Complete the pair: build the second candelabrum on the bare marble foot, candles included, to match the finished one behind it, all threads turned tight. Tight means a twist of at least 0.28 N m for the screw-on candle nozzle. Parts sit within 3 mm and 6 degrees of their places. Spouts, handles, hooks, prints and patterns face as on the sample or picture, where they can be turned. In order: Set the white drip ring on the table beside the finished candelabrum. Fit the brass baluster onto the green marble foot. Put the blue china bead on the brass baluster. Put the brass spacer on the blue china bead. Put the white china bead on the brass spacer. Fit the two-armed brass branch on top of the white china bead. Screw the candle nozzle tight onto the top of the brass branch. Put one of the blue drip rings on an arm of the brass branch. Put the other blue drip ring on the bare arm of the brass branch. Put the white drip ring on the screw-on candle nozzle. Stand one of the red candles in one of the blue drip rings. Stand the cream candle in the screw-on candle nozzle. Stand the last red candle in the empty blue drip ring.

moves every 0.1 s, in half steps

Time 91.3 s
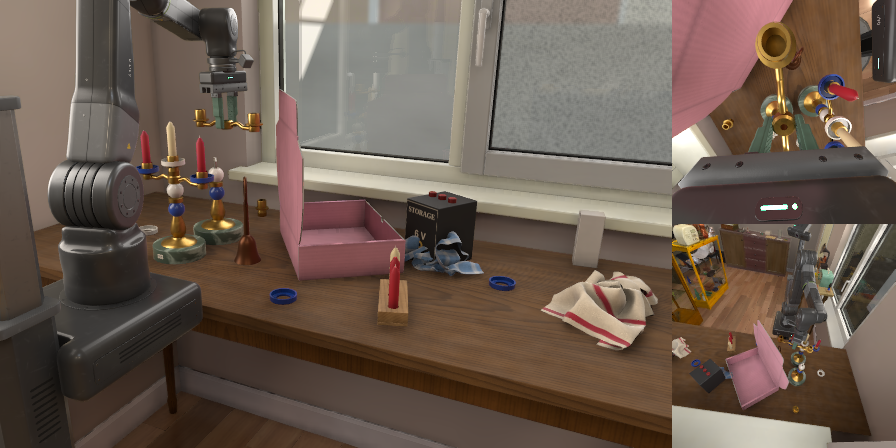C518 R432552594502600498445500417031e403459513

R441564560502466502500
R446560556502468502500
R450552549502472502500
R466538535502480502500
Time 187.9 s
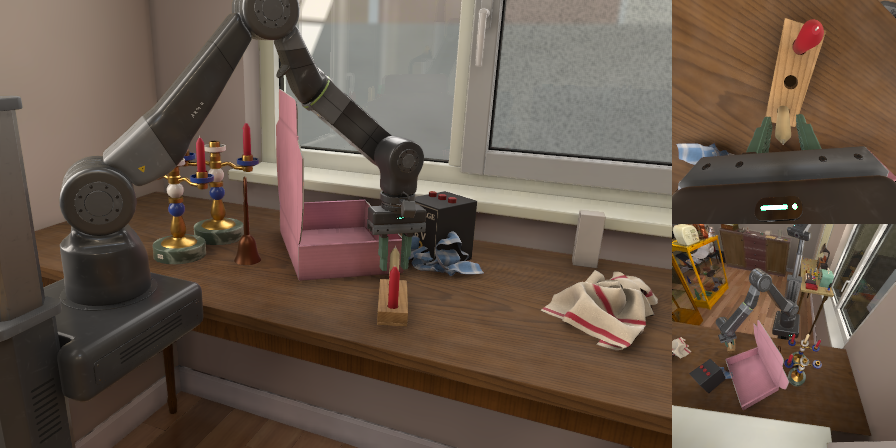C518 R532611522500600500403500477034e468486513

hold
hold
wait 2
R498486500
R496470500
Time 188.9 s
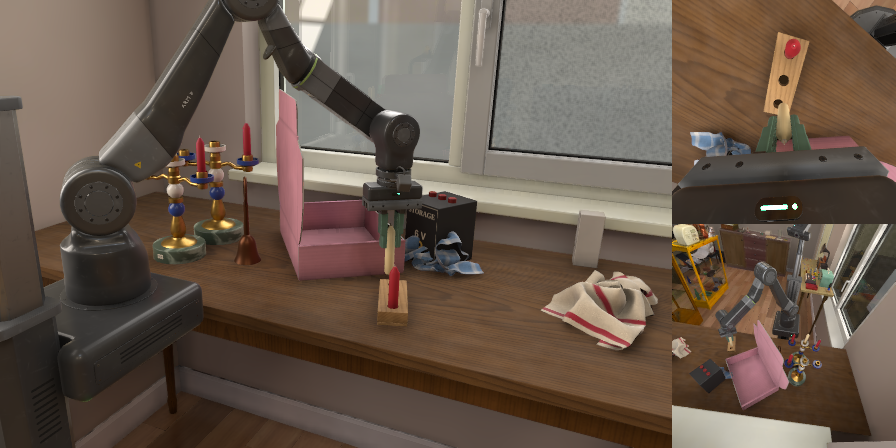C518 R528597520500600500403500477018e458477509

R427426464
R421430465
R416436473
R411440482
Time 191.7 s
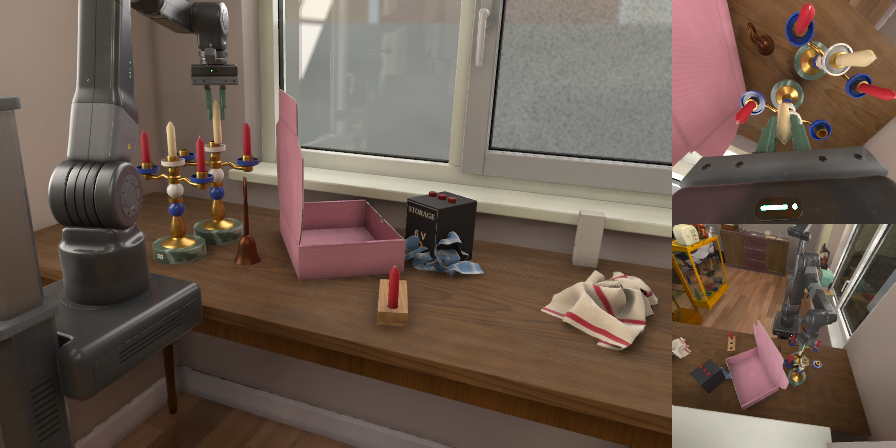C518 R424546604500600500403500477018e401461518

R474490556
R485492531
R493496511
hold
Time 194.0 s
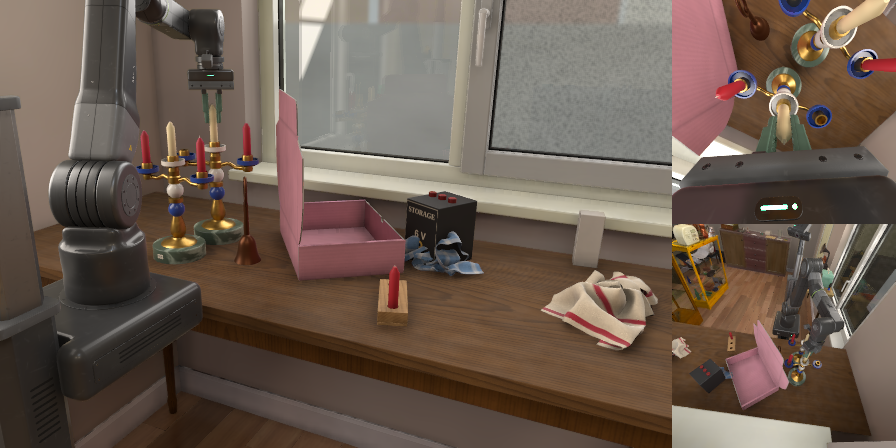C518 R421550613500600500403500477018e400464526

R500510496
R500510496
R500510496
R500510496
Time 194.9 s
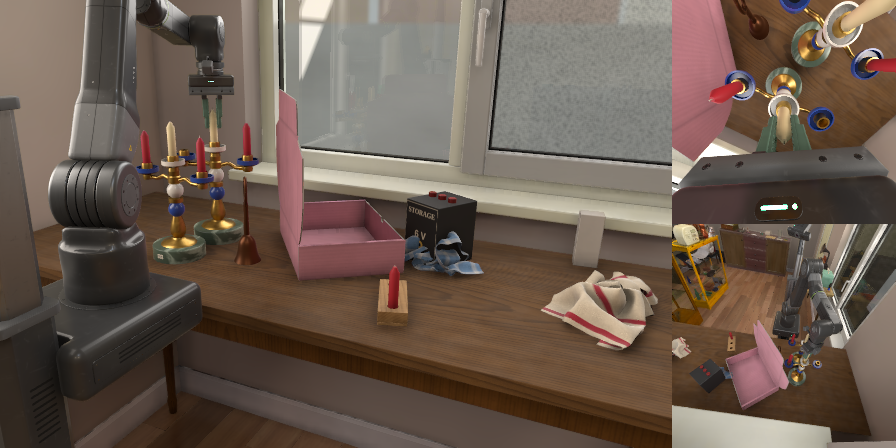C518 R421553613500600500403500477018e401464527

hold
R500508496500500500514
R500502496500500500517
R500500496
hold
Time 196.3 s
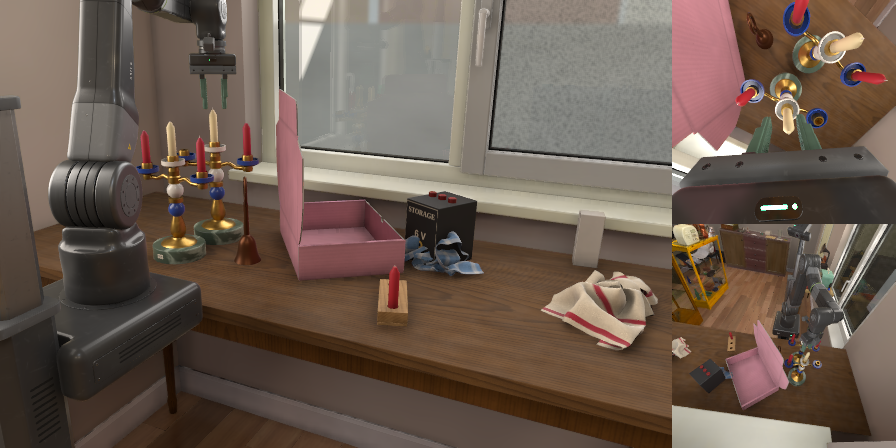C518 R424540605500600500403500477035e401461517

R550500409
R553504403
R551504403
R551506403
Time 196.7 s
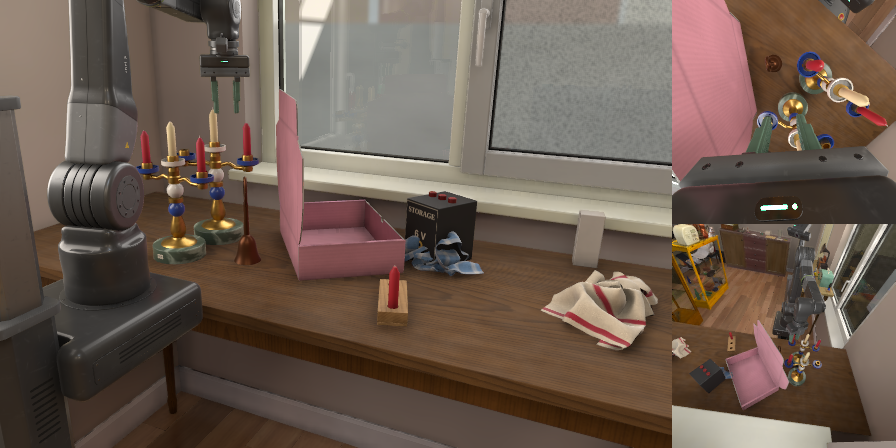C518 R436541585500600501403500477035e402457502

R551506405
R551504405
R551504405
R553506405
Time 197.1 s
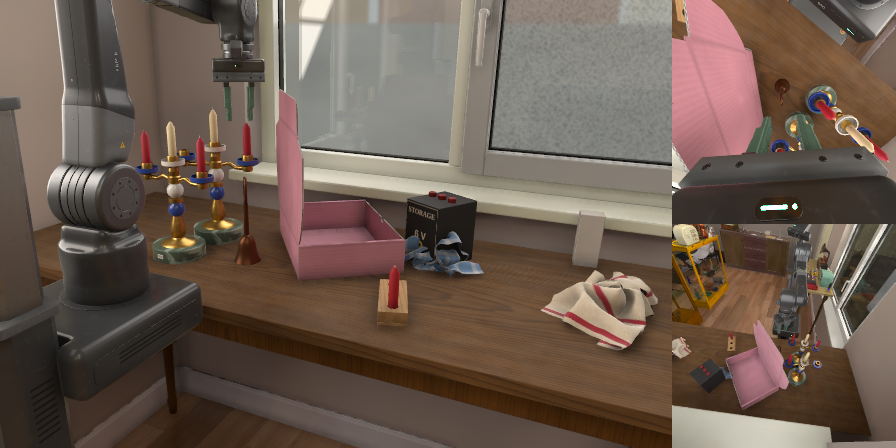C518 R448542563499600501403500477035e401455489

R553506405
R552504407
R552504407
R553506405
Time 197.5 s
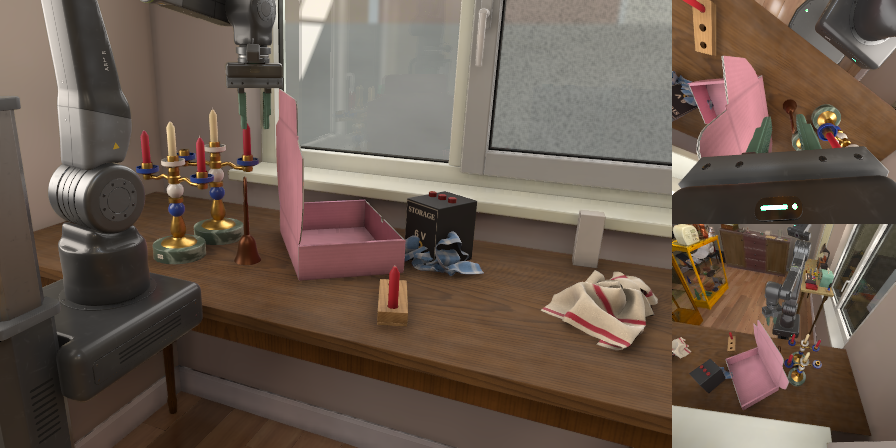C518 R458543545499600501403500477035e397455481

R553506405
R553504405
R552506407
R556510410
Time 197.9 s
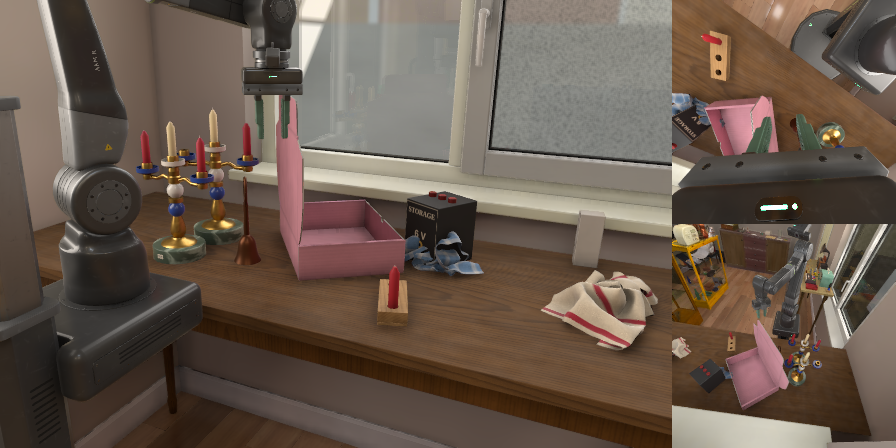C518 R471545522499600501403500477035e394455480

R560516412
R567526419
R572536429
R576548444
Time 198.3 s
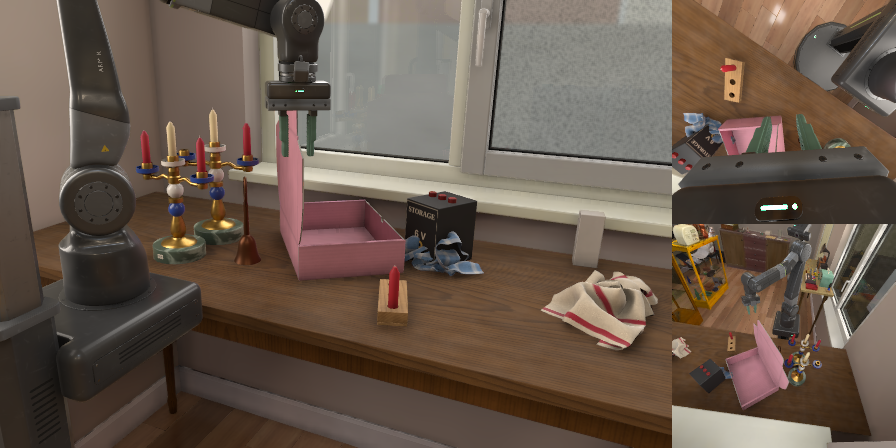C518 R485550504499600501403500477035e403455485

R579556456
R580566470
R578572484
R577576494498500498500
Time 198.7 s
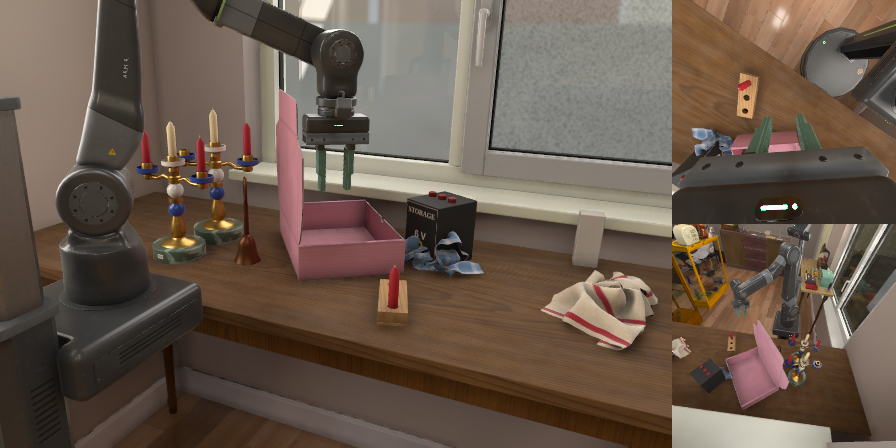C518 R503565496499600501403499477035e424458490

R576578500
R576580502
R574578502
R570572502
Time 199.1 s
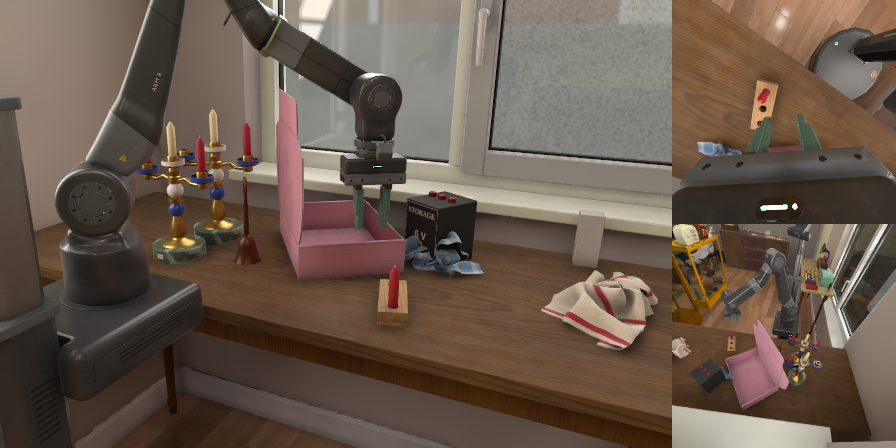C518 R519582496499600500403499477035e446467495

R560564502
R542546501
R526526501
R510510501
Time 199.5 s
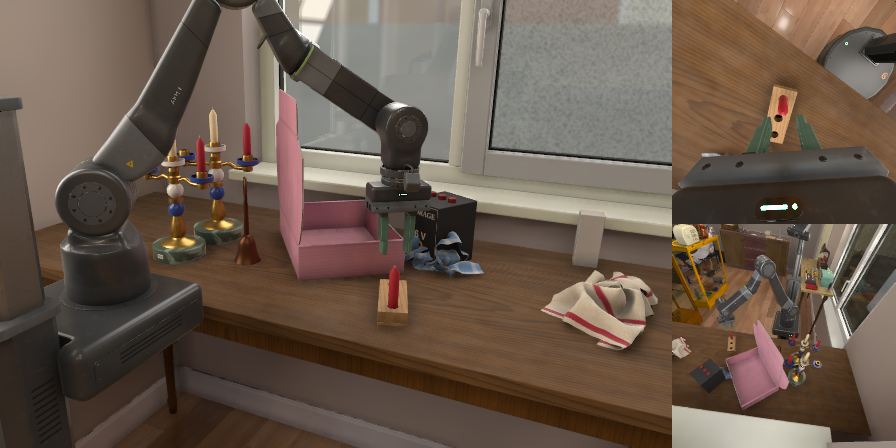C518 R530593497500600500403500477035e459475497

R500502500
hold
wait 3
R496498502
R496498504
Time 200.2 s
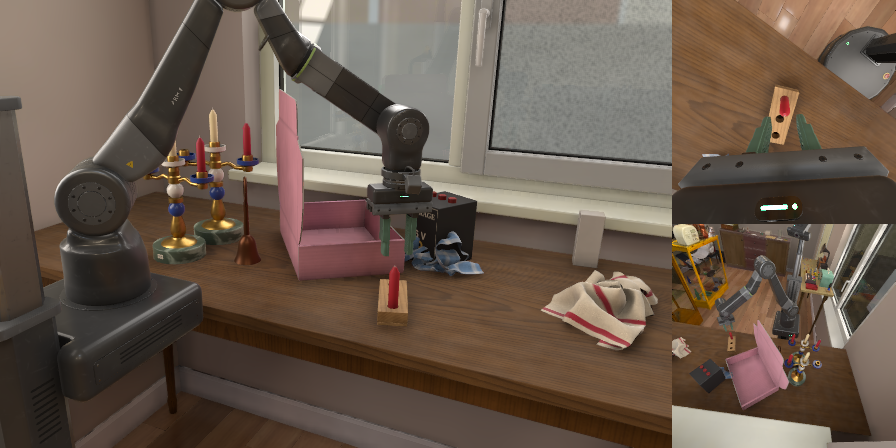C518 R530593497500600500403500477035e459475497

hold
hold
hold
R498510500
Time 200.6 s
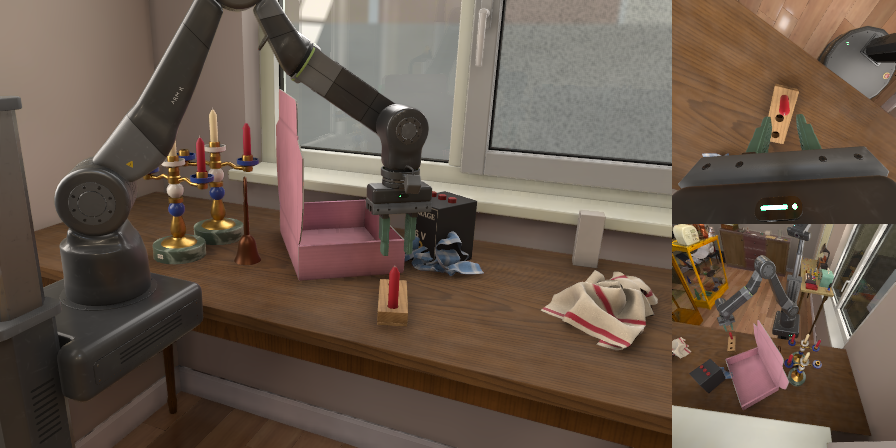C518 R530593497500600500403500477035e459475497

R496526500
R496544500
R498556500
R498556500
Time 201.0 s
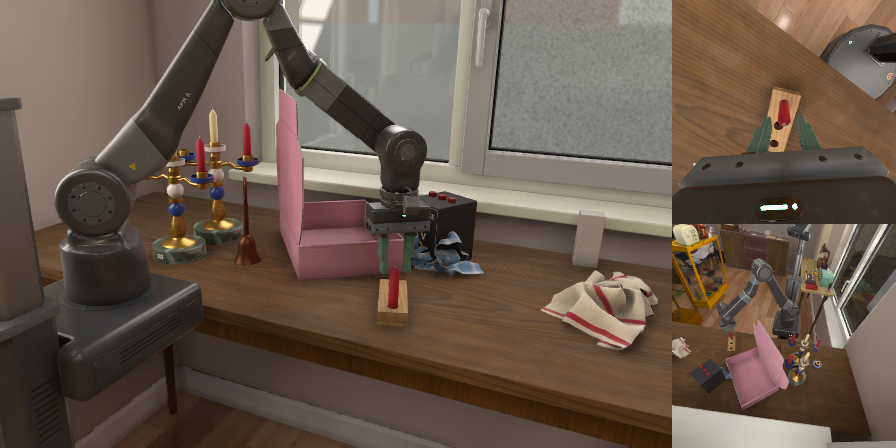C518 R530604497500600500403500477035e464479498

R496548500
R496534500
R498520500
R498510500
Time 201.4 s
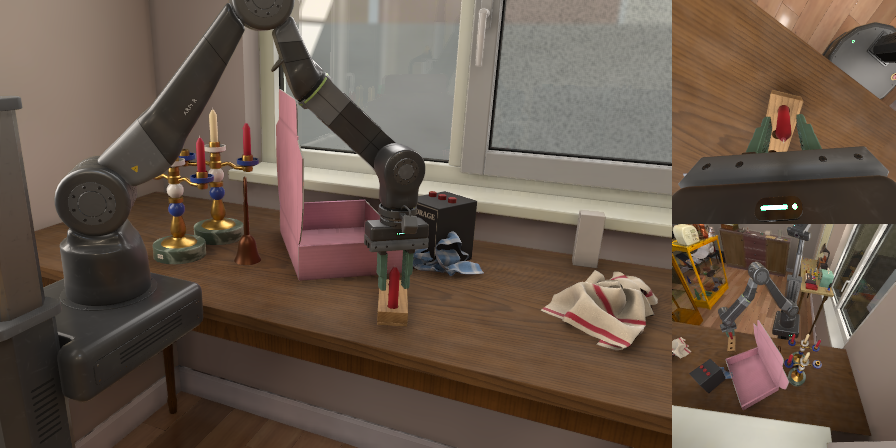C518 R530611497500600500403500477035e468482500

hold
hold
R498498500500500500465
hold
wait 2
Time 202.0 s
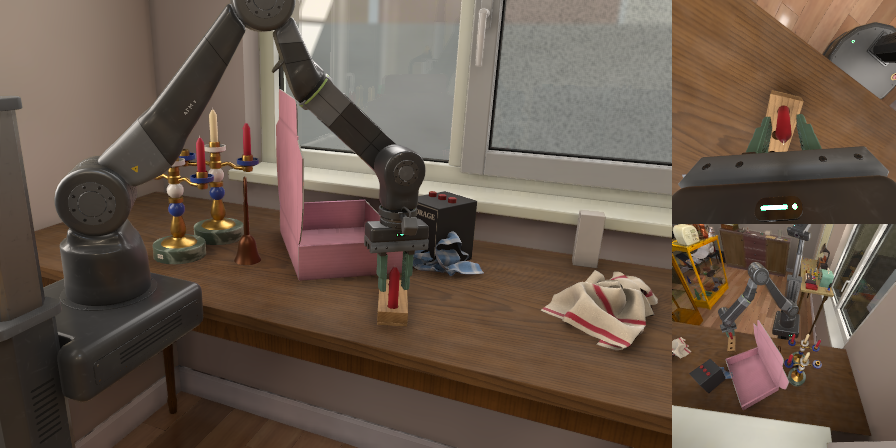C518 R530611497500600500403500477035e469483500

hold
hold
hold
hold
R498486500
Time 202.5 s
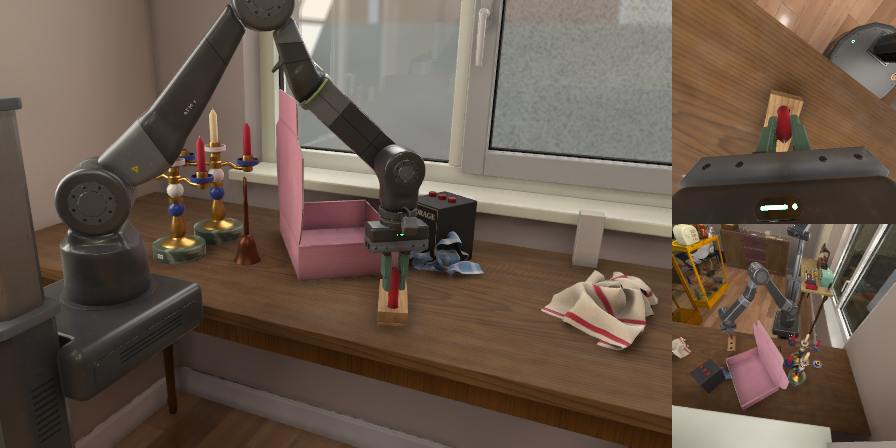C518 R530611497500600500403500477018e469483500

R496470500
R488448501
R475434503
R451428509
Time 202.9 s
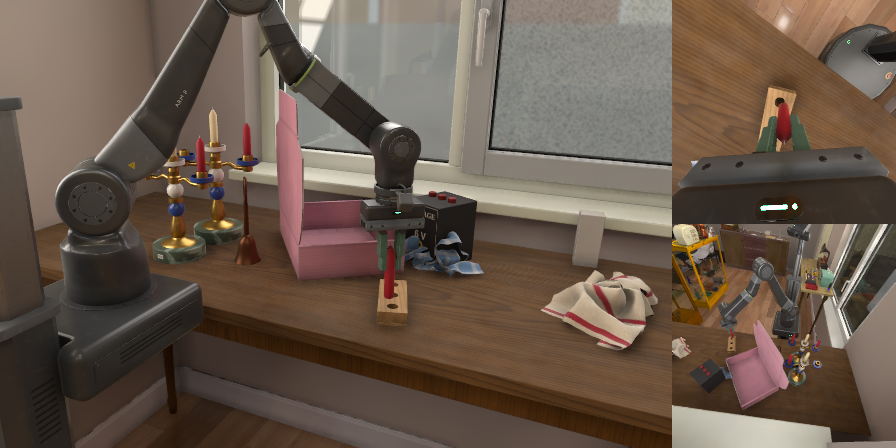C518 R526599498500600500403500477018e461477498

R428430512
R414432513
R408436514
R408440518
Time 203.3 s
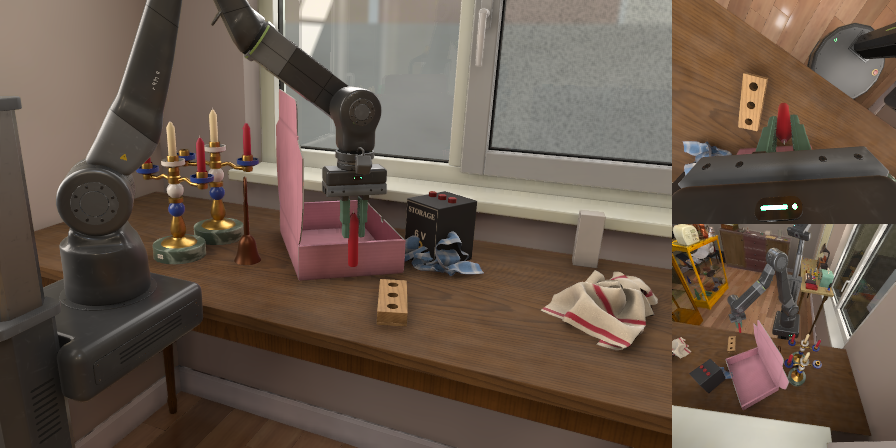C518 R507585501501600500403501477018e441465496

R409444522
R410446532
R411446541
R416448551
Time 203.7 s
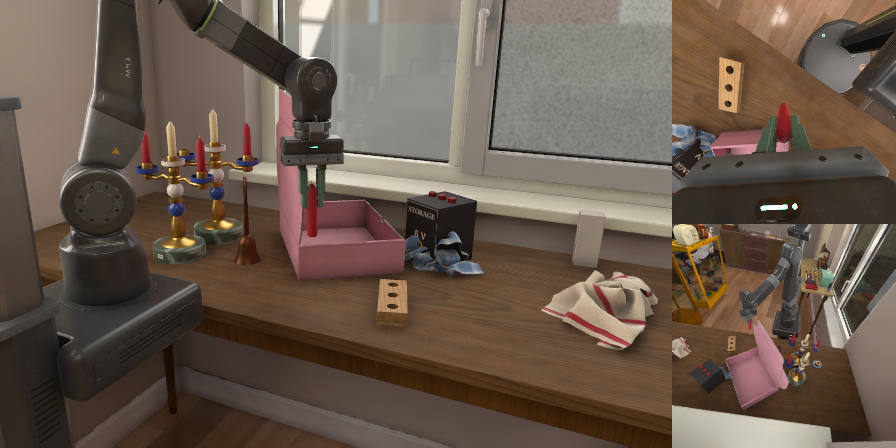C518 R488572508501600500403501477018e419458493

R419452560
R422456566
R426458570
R429462577
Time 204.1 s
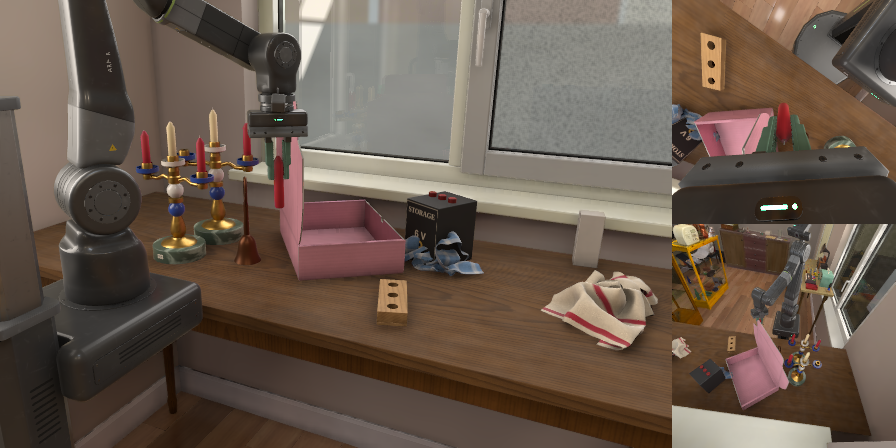C518 R473564521501600500403501477018e402455486

R433464581
R436466586
R438466588
R438468588
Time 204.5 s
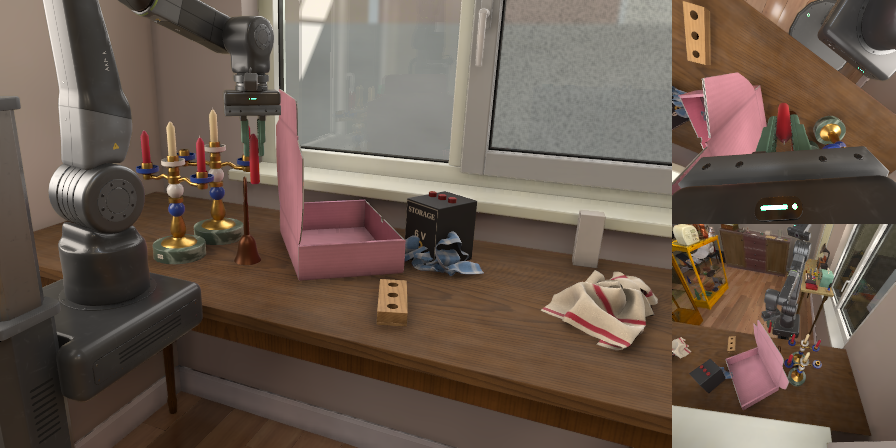C518 R456555541501600499403500477018e398455482

R438470590
R438474590
R438476592
R438478592
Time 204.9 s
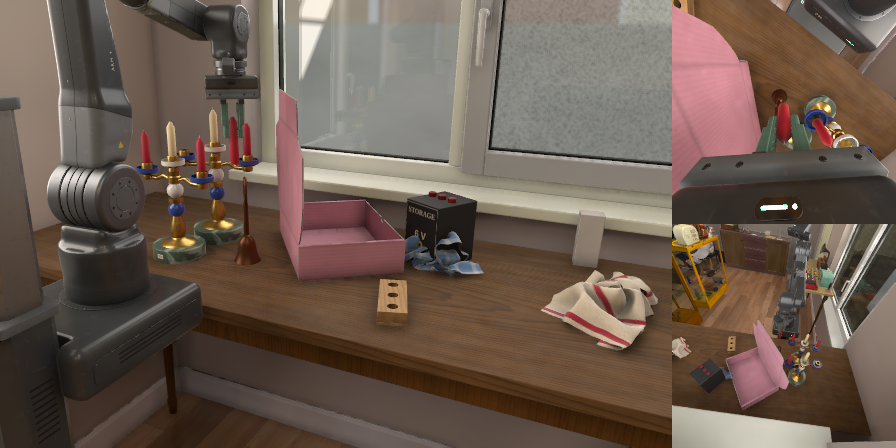C518 R442549560501600500403500477018e399455485

R438480592
R436484592
R434490591
R434498589
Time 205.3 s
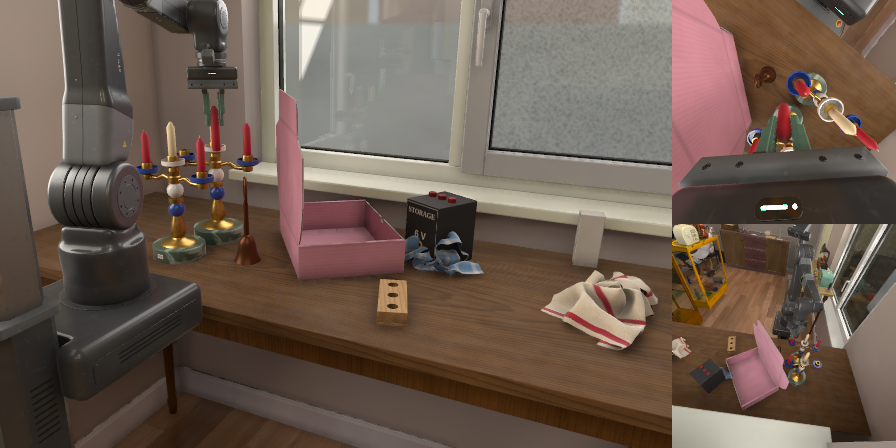C518 R428547579500600500403500477018e400456496

R432504589
R432508591
R434512591
R434514589
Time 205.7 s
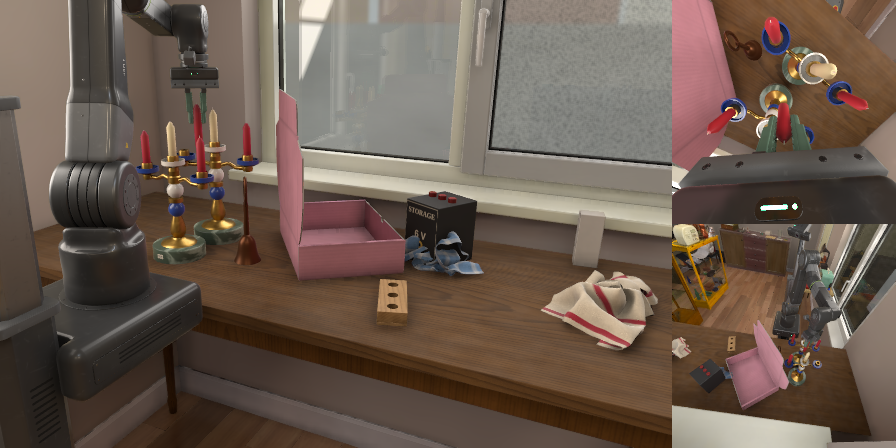C518 R413548599500600499403500477018e398459511

R436514590
R439514584
R446514573
R462510550
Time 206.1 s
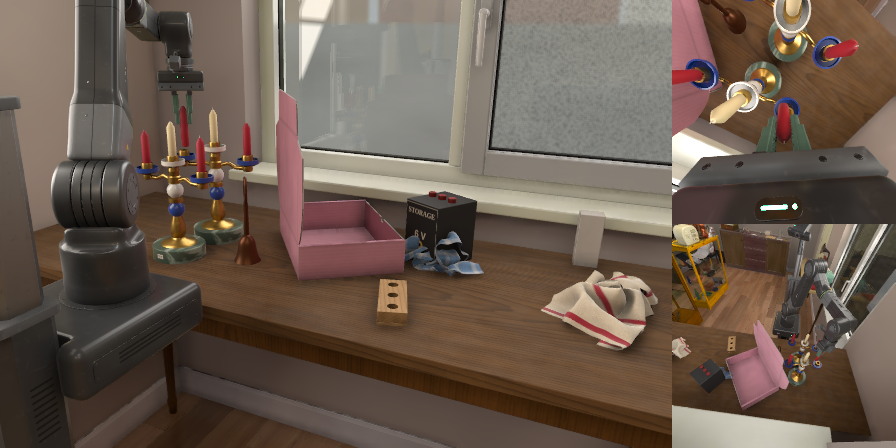C518 R401551615500600499403500477018e394464527

R479504530
R491500511
hold
R500498498
hold
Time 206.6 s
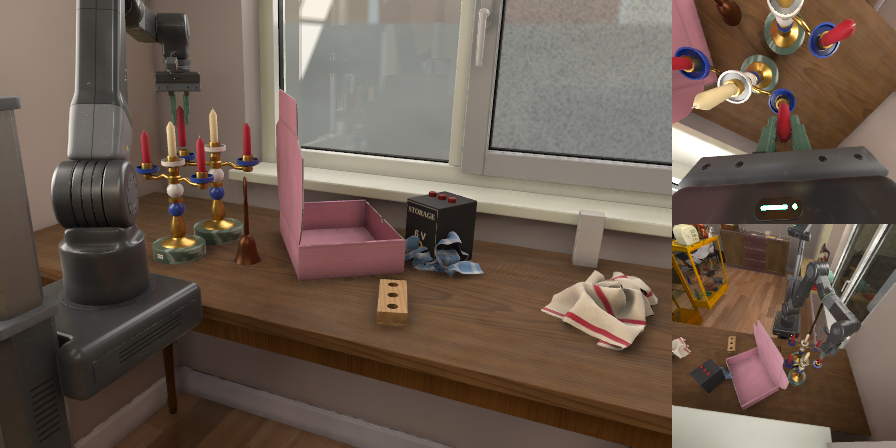C518 R398552619500600500403500477018e393466531

hold
R502502496
R505506494
R504506496
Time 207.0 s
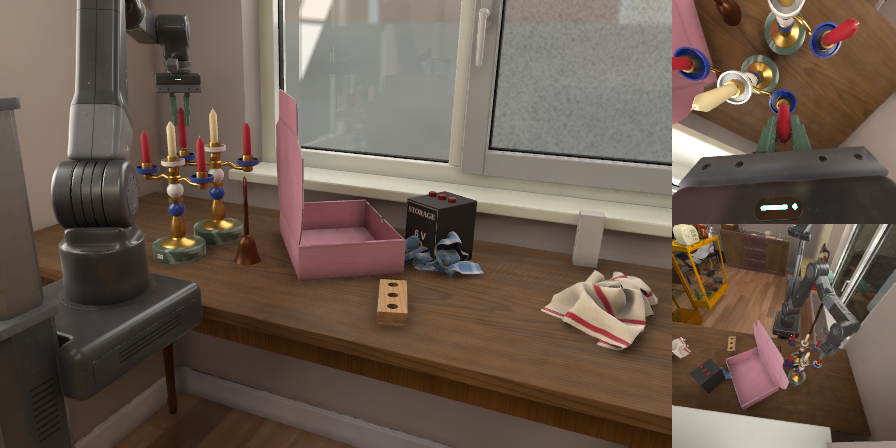C518 R398553619500600500403500477018e393466531

R502506496
R500508496
R500510498
R500510498
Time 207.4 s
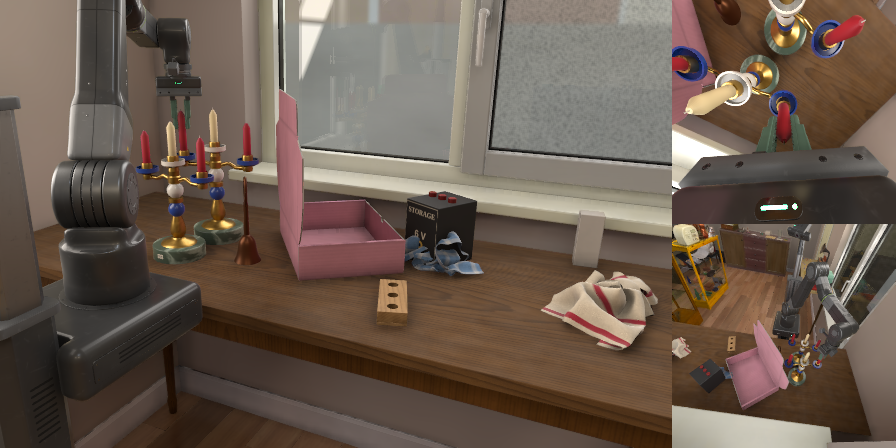C518 R398555619500600500403500477018e393467531

R500508498
R500508496
R500510496
R500512496
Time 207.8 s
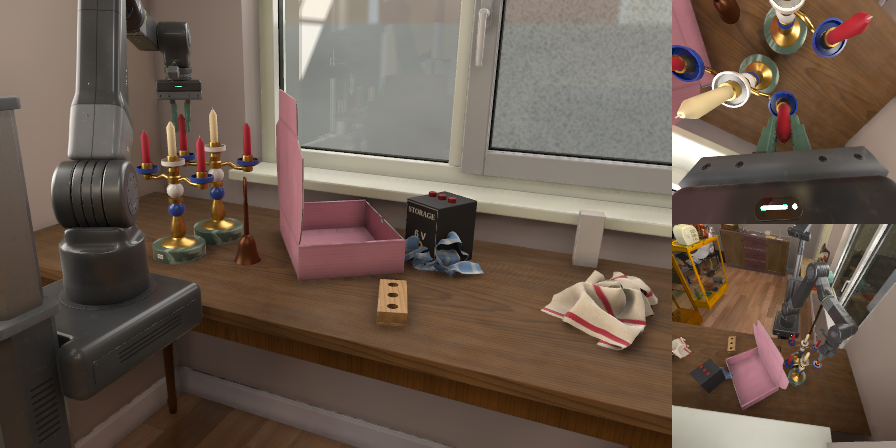C518 R398557619500600500403500477018e393467532

R500512496
R500510498
R500510498
R500510496
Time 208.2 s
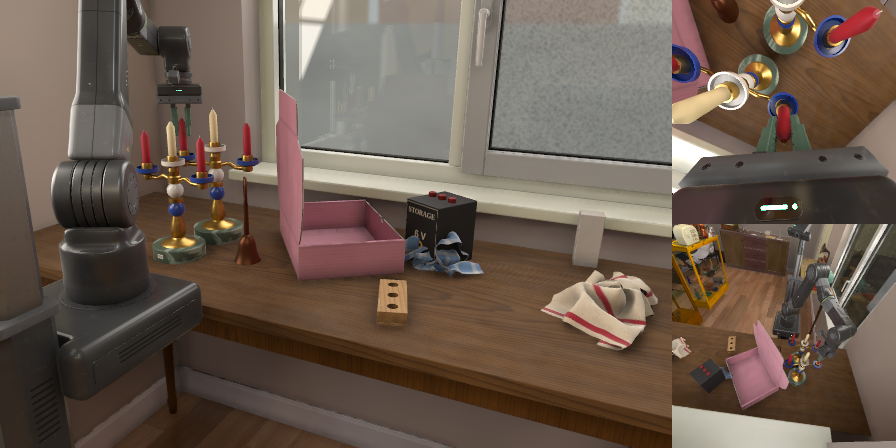C518 R398560619500600500403500477018e392467533

R500510496
R500510496
R500514498
hold
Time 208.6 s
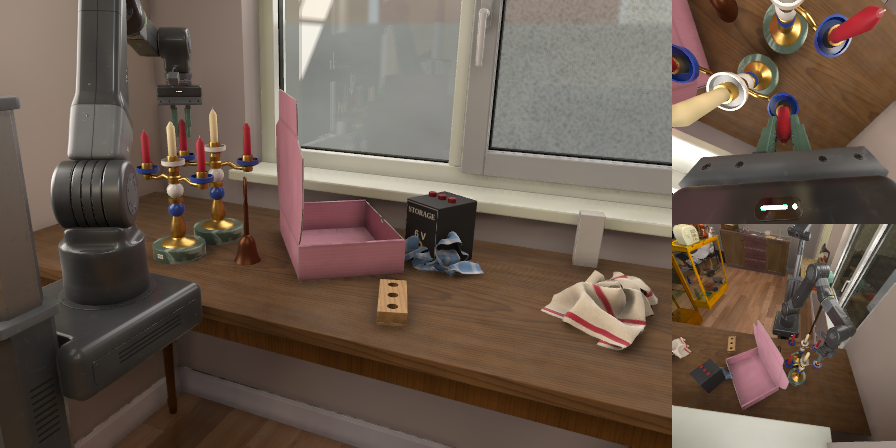C518 R398560619500600500403500477018e392467533

hold
R500508498500500500514
R500502498500500500517
hold
hold
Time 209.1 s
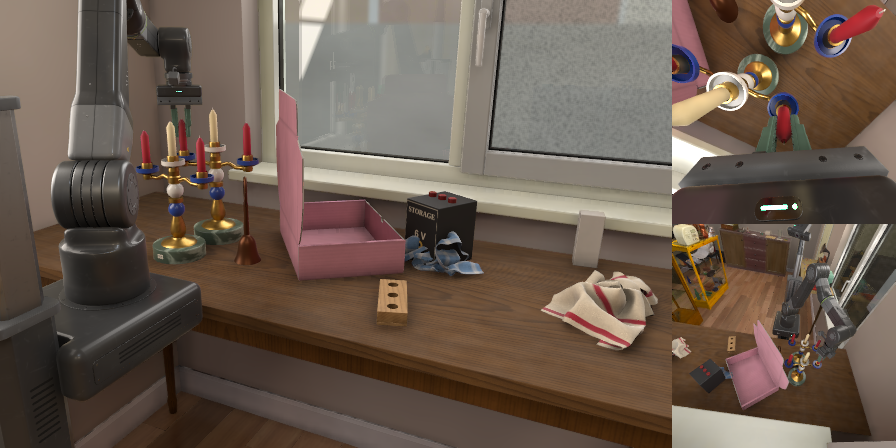C518 R398560619500600500403500477018e392468533

hold
R500498498500500500500
R500496496
R500494496
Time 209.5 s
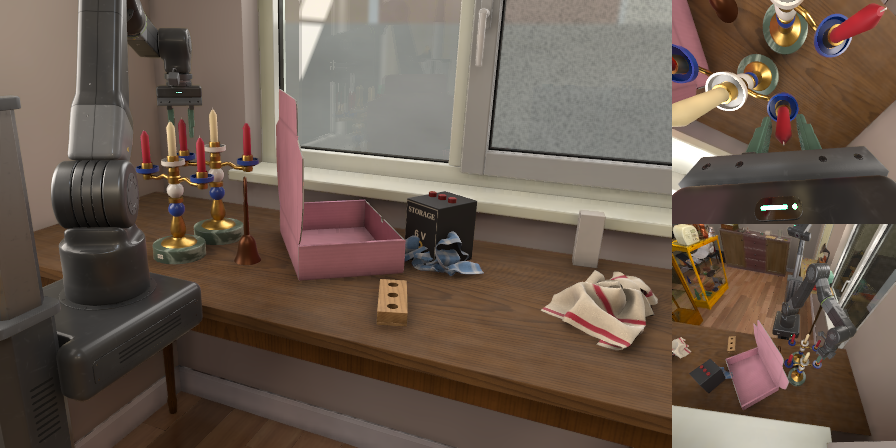C518 R398561619500600500403500477035e392468533

R500486496
R500472498
R502450498
R501434494
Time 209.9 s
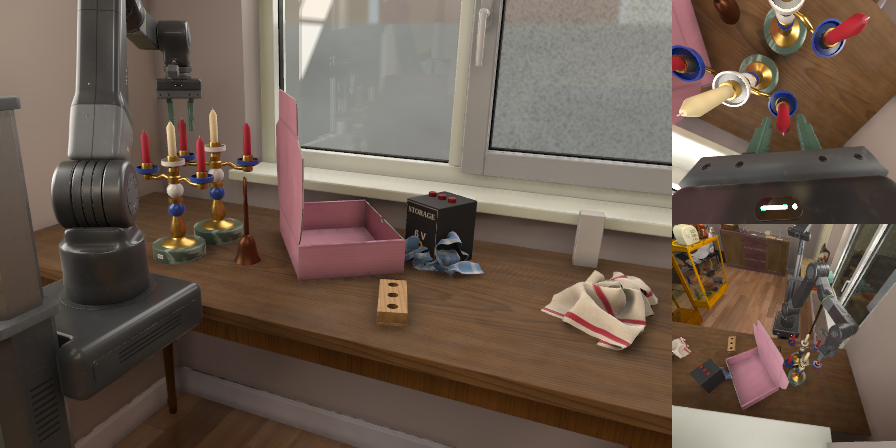C518 R398555619500600500403500477035e393467531

R501438476
R499452456
R498460429
R496466411
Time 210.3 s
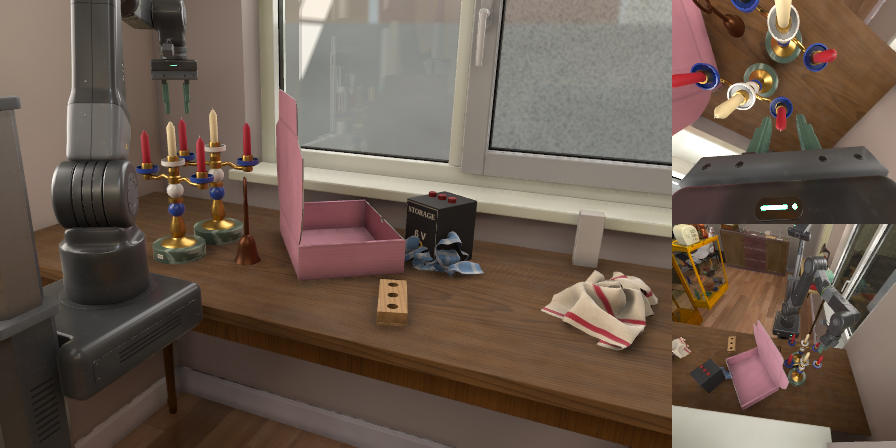C518 R398543610500600500403500477035e394462520

R496468409
R498472421
R498480443
R498488466
